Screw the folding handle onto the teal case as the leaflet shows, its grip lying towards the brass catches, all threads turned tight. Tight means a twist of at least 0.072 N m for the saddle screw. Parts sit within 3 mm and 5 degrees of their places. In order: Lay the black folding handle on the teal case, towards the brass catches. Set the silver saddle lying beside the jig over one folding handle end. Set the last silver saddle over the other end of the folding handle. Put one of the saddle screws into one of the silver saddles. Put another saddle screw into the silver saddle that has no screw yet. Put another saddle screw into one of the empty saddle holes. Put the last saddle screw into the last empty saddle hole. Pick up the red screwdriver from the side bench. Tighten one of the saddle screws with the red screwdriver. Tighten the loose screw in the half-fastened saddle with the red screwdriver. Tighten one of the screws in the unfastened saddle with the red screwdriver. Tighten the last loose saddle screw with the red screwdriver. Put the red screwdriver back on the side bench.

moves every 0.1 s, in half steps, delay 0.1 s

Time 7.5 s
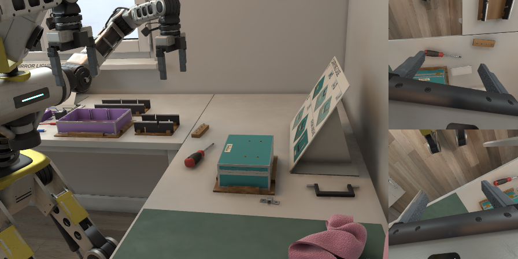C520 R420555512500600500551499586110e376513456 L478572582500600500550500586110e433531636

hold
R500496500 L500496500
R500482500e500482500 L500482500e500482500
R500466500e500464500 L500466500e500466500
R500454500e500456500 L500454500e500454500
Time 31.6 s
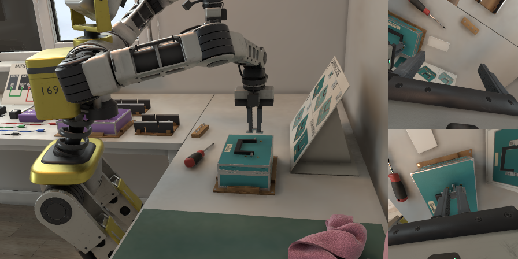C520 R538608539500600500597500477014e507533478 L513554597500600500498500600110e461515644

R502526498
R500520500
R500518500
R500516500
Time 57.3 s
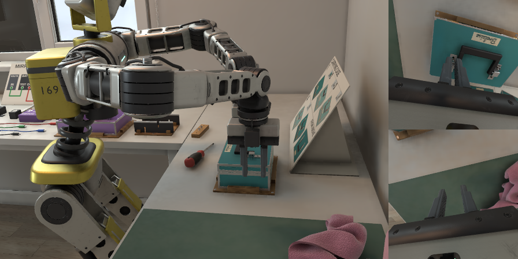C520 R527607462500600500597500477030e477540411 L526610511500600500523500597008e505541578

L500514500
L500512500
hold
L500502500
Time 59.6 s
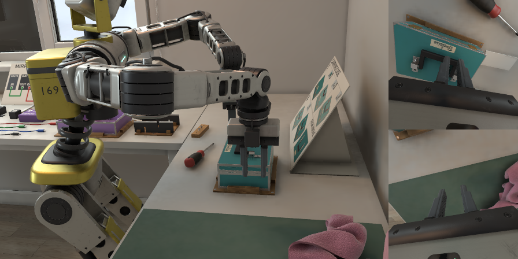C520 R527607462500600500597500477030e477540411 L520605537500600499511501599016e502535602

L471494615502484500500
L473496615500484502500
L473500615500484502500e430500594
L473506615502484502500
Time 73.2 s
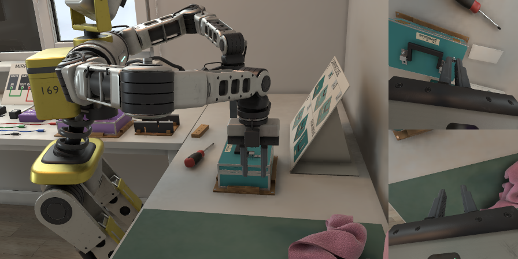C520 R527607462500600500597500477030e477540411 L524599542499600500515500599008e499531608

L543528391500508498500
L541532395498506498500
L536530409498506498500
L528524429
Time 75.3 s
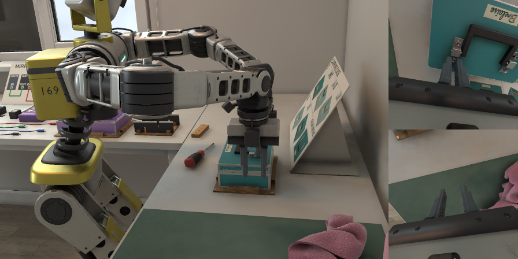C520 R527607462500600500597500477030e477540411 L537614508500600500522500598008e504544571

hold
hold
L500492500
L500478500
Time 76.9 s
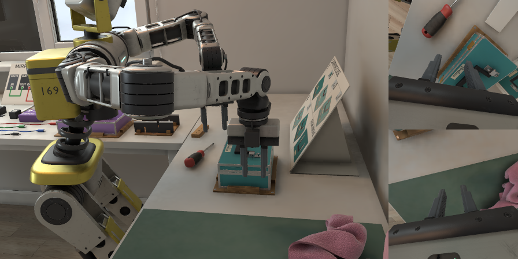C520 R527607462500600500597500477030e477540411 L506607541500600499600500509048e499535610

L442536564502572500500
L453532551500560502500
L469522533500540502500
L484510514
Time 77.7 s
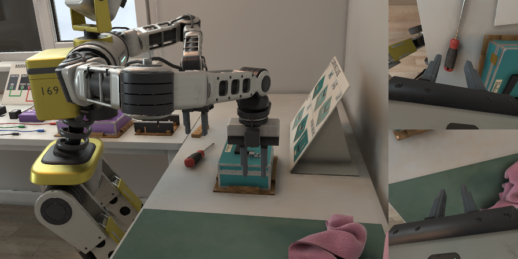C520 R527607462500600500597500477030e477540411 L494614555500600500590500456048e492540625

L500552500
L500564500e510528488
L500562500500502500500e510528488
L500548498
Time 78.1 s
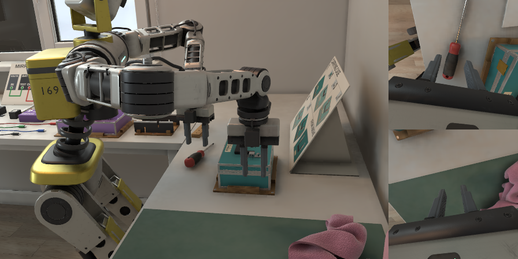C520 R527607462500600500597500477030e477540411 L494625555500600500590500456048e493544623

L498534500
L500524500
L500522500
L500522500
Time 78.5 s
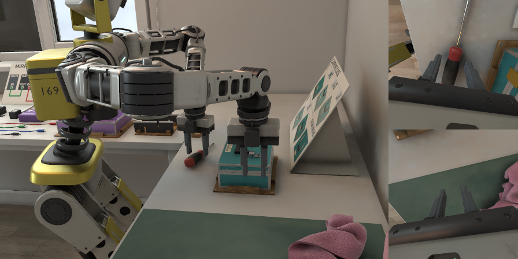C520 R527607462500600500597500477030e477540411 L494632555500600500590500456048e494549621

L500522500
hold
L500504500
hold
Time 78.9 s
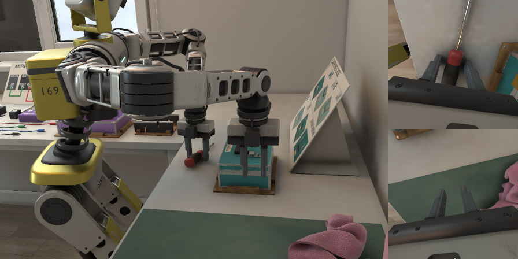C520 R527607462500600500597500477030e477540411 L494636555500600500590500456048e495552621

L500500500500500500460
L500498500500500500460
L500500500500500500469
hold
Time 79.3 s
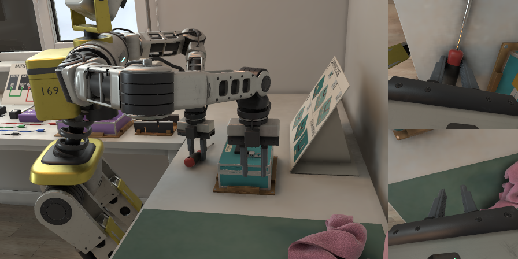C520 R527607462500600500597500477030e477540411 L494636555500600500590500456030e495552621

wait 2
R499476524508474504526e508484508 L500480500
R495452548516444508500 L500458498
R494436564522428507500 L506446492494496500500
R494434568526424505500 L512442484486490502500
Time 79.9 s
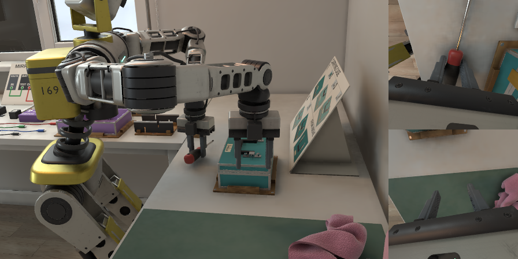C520 R526602467497600506600503497056e478537412 L494631555500600500590500456030e494549621

R494430572530422501500 L521436463468476507500
R492430572532420499500 L531430443450464511500
R492430572534422497500 L538422431438456518500
R494430570536424493500 L542414423433454524500
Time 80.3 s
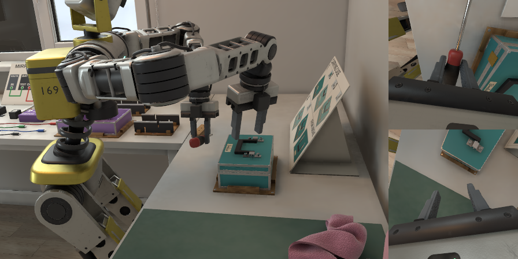C520 R525587482487597522585499553056e483536417 L498618547497597478596496472030e489546629

R494430570538424489500e527492529 L544410421431454532500e475520527
R494430570540426487500e527492531 L546410423433458536500
R494436568542430483500 L542418433439466534500
R492448562540436481500 L535432447451474531500
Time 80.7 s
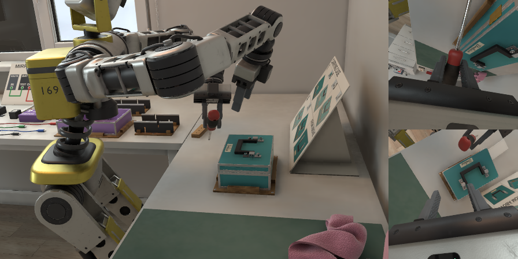C520 R523571498477589538543474587056e489534423 L507599531493574433599512503030e484550634

R487472556530454485500 L519460469470486519500
R485500552520472491500 L508486488488496506500
R483526544510488496500
R483538532
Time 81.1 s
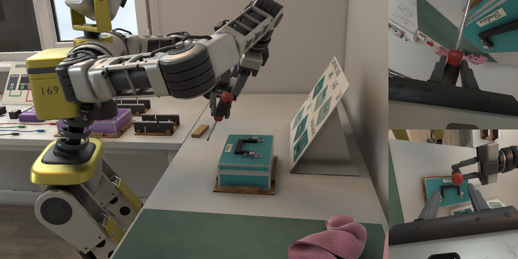C520 R521565510470582548507451587056e494537429 L512589523493554416595529510030e484556634

R488528516
hold
R500502500 L498500500
hold
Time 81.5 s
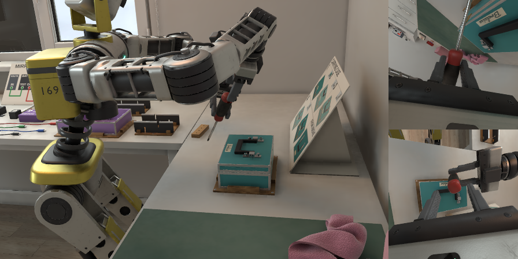C520 R519570515470582549505450587056e495539430 L512589523493554416595529510030e484556634

hold
hold
R494518512
R487536524500500502500e506508508
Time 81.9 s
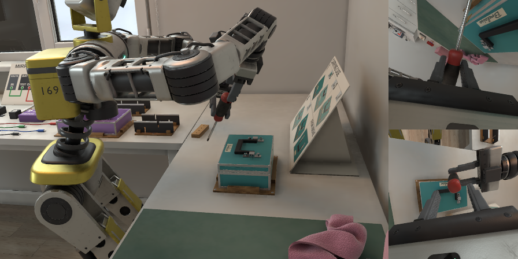C520 R518571515471582549506450587056e495539430 L512589523492554416595529510030e484556634

R483548530
R483550530
R483550528
R485542526
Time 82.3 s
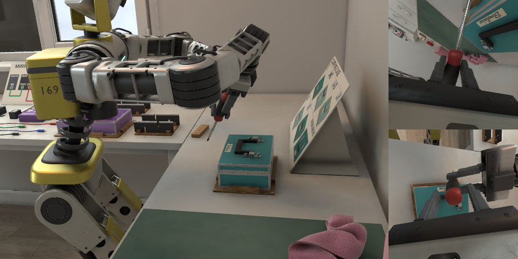C520 R515581522470582549506450587056e496542432 L512589523493554416595529510030e484556634

R490526516
R496508504
hold
hold
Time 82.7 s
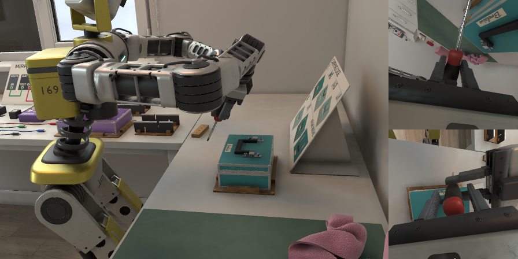C520 R513586524470582549506450587056e497545433 L512589523492554416595529510030e484556634

R500500500500500500460
R500500500500500500460
R500500500500500500461
hold
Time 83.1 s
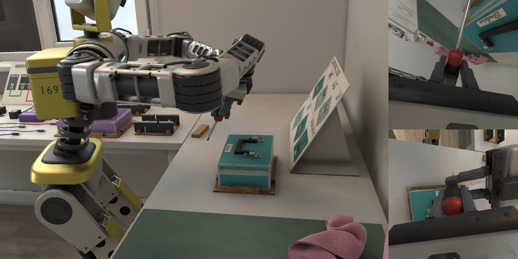C520 R513585524470582549506450587029e497545433 L512589523492554416595529510030e484556634

hold
hold
L500500500500500500522
hold
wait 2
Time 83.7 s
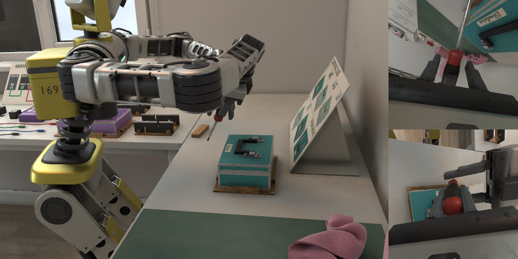C520 R513586524470582549506450587029e497545433 L512589523492554416595529510052e484556634

L500492514
L503476536
L503468556
L500470564
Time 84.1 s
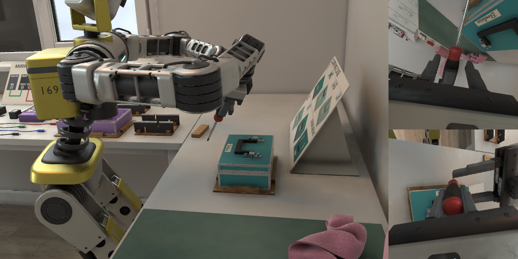C520 R513586524470582549506450587029e497545433 L512587527493554416595529510052e482555636

R506490504498494492500 L494482568514496506500
R514470510492482482500 L490496570536488513500e477450523
R522452517485470472500 L486508580556478517500
R529444521479462465500 L481518597571472520500
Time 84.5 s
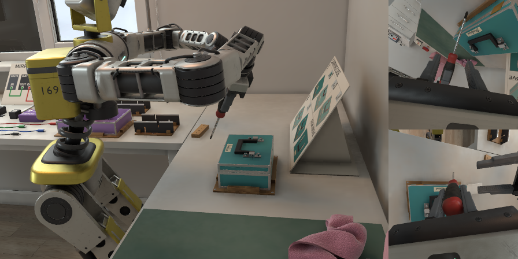C520 R515581526473586543494454589029e499543436 L511583544494568427593531521052e474549643

R535444527477458463500e522434577 L477522611578466518500
R541448535479462469500e516438582 L477522617580462512500
R549468545479462473500 L477518611574462506500
R561496556475456473500 L479514599566466502500
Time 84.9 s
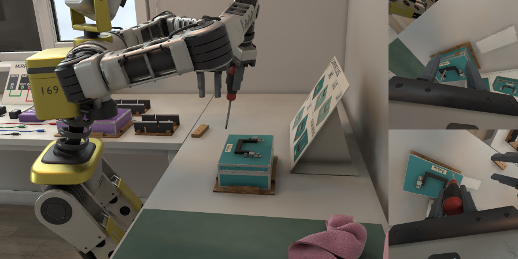C520 R523570532486597522458474587029e504530452 L506588567498596473579518559052e471538645

R559518556473456475500 L486508570548476501500
R547526545475464481500 L495504532524488499500
R531520525484476486500
R514510510
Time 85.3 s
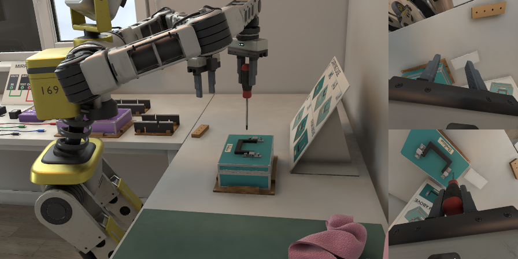C520 R534573543498600501432498573029e505526475 L504589579501600500569500573052e472534644

L500500500
hold
hold
R496508486
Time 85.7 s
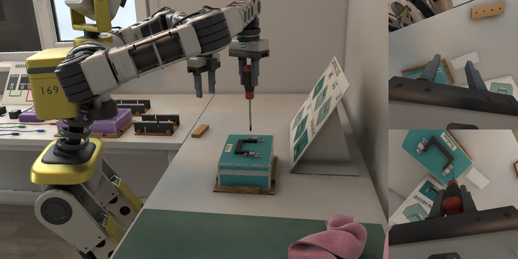C520 R535574543500600500431500572029e505526478 L504589579500600500569500572052e472534644

R493514472500498502500
R495514476
R498514492
R500516500498500500500
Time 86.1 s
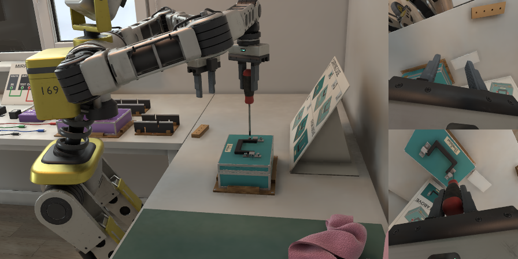C520 R534577539499600500430499571029e506527473 L504589579500600500569500572052e472534644

R500514500498508500500
R500510500500550500500
R500510500500596500500
R500510500500616500500
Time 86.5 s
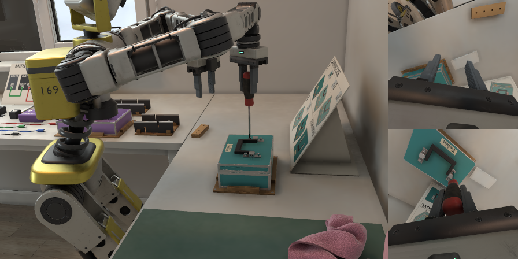C520 R534578539499600500450500586029e506528474 L503589579500600500569500572052e472534644

R500510500500620500500e496486498
R500510500500622500500
R500510500500622500500
R500510500500622500500
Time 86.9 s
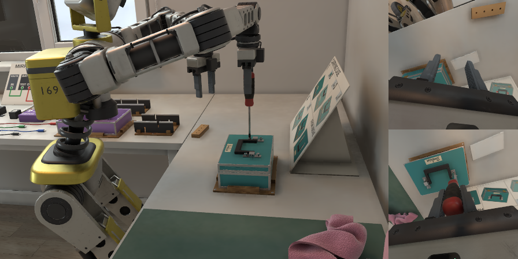C520 R534578539499600500535500593029e505525473 L503589579500600500569500572052e472534644

R500510500500622500500
R500508500502622500500
R500508502500620500500e494484502
R500508502500620500500e492480504
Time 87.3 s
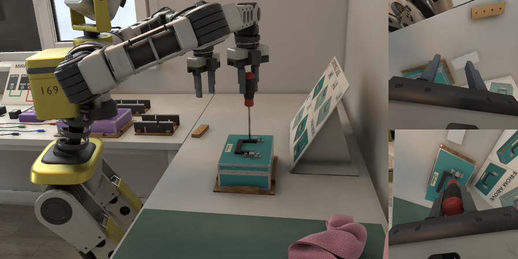C520 R534578539500600501595500531029e504522473 L503589579500600500569500572052e472534644

R500508502500622500500e492480504
R500508500502622500500e494482504
R500508500502620500500e492482504
R500508502500620500500
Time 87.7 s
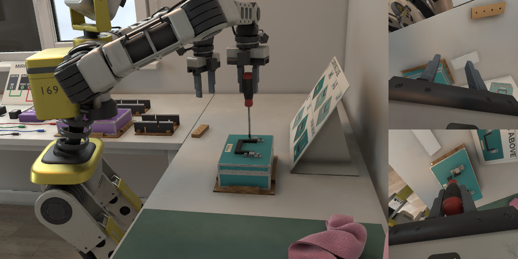C520 R534578539501600501583500445029e503518474 L503589579500600500569500572052e472534644

R500508502500622500500
R500508502500622500500
R500508500502622500500
R500510500502622500500
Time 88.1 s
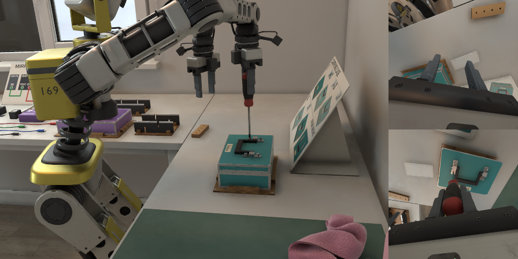C520 R534578539501600500509500400029e500514476 L503589579500600500569500572052e472534644

R500510502500620500500e486476516
R500510502500620500500
R500510502500622500500
R500510500500622500500
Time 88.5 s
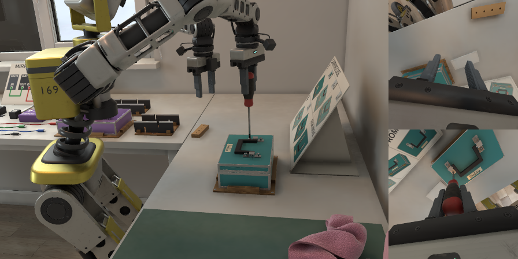C520 R534578539501600499428500430029e498508479 L503589579500600500569500572052e472534644

R500510500500614500500
R500508500500572500500
R500508500500526500500
hold
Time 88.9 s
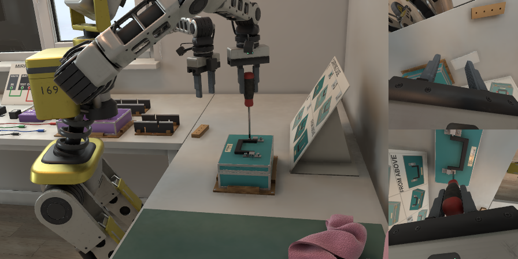C520 R534578539500600499401500488029e495505482 L503589579500600500569500572052e472534644

hold
R500500502500452500500
R500492502500402500500
R502492502500384500500
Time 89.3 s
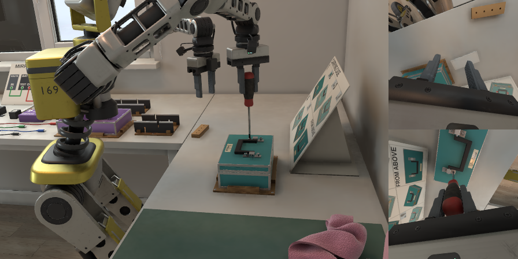C520 R534578539501600499406500465029e495505482 L504589579500600500569500572052e472534644

R502494500502384502500
R500498500500382502500
R500500500500382500500e510516488
R498500502500382498500
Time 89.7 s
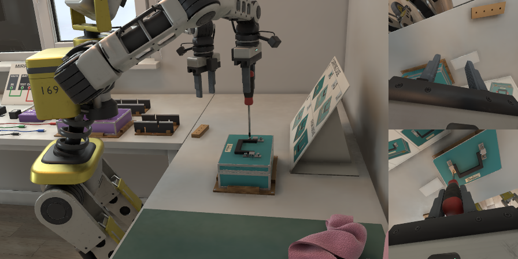C520 R535577539501600500467500406029e499510478 L504589579500600500569500572052e472534644

R498500502500382500500
R500500500500384500500
R500500500500384500500
R498500500500382500500
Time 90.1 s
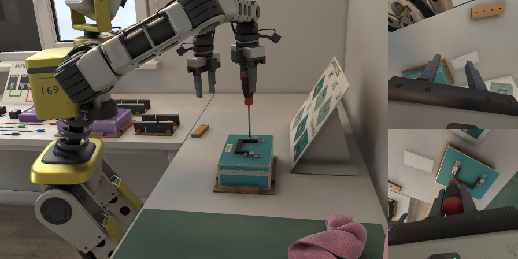C520 R534577540501600501551500414029e501514476 L504589579500600500569500572052e472534644

R500500500500382502500
R500500500500382500500e506514496
R500500498500382500500
R500498500500382500500
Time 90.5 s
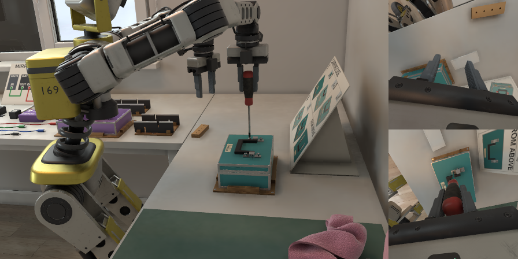C520 R534577540501600501599500485029e503519474 L504589579500600500569500572052e472534644

R500500500500382500500
R500500500500382500500
R500500500500382500500
R500500500500382500500
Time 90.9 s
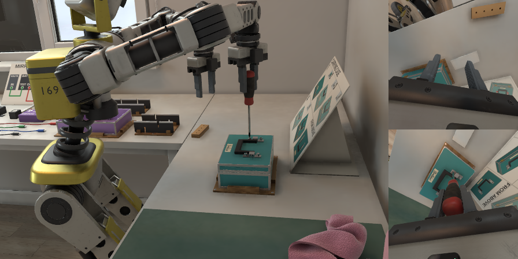C520 R534577539500600501575500566029e504523473 L504589579500600500569500572052e472534644

R500502500498382500500e502510502
R500502500498384500500
R500504500500392500500
R500508500500430500500
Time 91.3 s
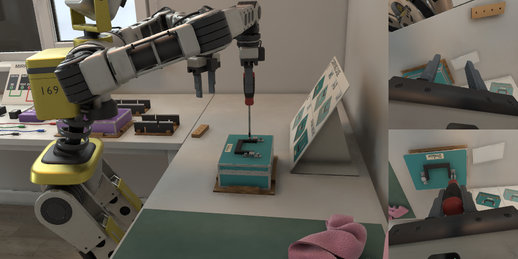C520 R534578539499600500498500600029e505526474 L504589579500600500569500572052e472534644

R500510500500482500500
R500508502500544500500
R500506502502592500500
R500506500502616500500
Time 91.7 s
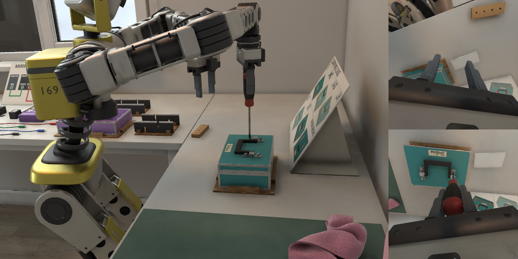C520 R534578539499600499491500600029e506527474 L503589579500600500569500572052e472534644

R500506502502620500500e496484496
R500506502500620500500
R500506502500620500500
R498506502502620500500
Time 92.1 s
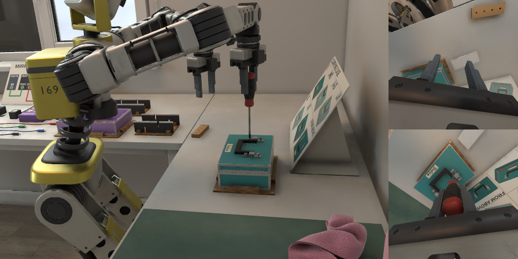C520 R534578539499600500577500564029e505524474 L503589579500600500569500572052e472534644

R498506502502620498500
R500506502502620500500e494482504
R500506502502620500500
R500506502502620500500
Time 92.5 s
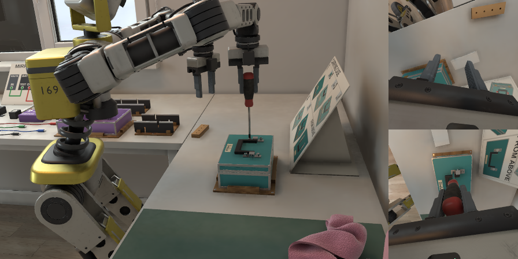C520 R534578539500600500598500481029e504520474 L503589579500600500569500572052e472534644

R500506502502620500500
R500506502502620500500
R500506502500620500500e488478506
R500506502502620500500
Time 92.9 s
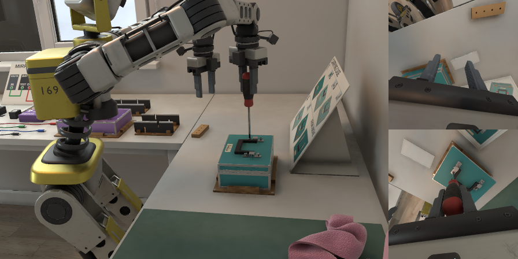C520 R534579539501600500548500413029e502517475 L503589579500600500569500572052e472534644

R500506502502620500500
R500506502502620500500
R500506502502622500500
R500506502502622500500
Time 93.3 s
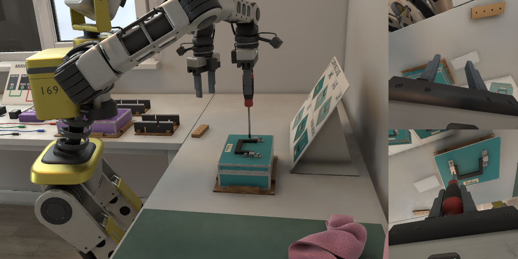C520 R534579539501600499464500407029e500512477 L503589579500600500569500572052e472534644

R500508502502620500500e484476516
R500508502502620500500
R500508500502612500500
R500506500502572500500
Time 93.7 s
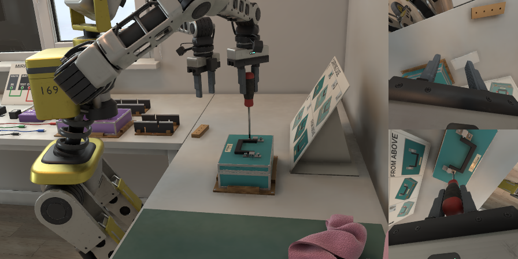C520 R534579539500600499405500468029e497507481 L503589579500600500569500572052e472534644

R500506500500528500500
hold
hold
R500498500500452500500
